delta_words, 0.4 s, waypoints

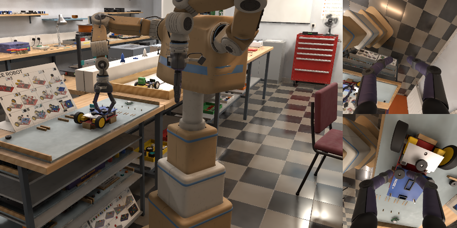R -326 502 1544, 0 100 0, -99 0 17, 30, tips 0 -23 146, 0 23 147. L 25 287 1044, 0 100 0, -9 0 -100, 31, tips 0 24 146, 0 -23 147. Base. Camera 588, 0 32 95, 100 -2 0

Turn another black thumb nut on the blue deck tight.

R right 0 close 24t500516496i500478493 L right 0 open 1t500500500i500500500 B500500500
